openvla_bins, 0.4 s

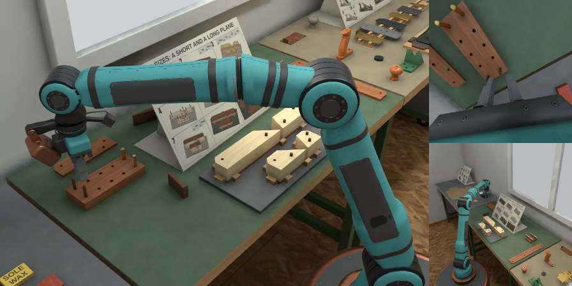R -316 68 1209, 1 80 59, 48 52 -71, 26. Base. Camera 1730, -1 -80 -60

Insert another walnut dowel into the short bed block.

128 140 137 128 128 128 59 128 128 128
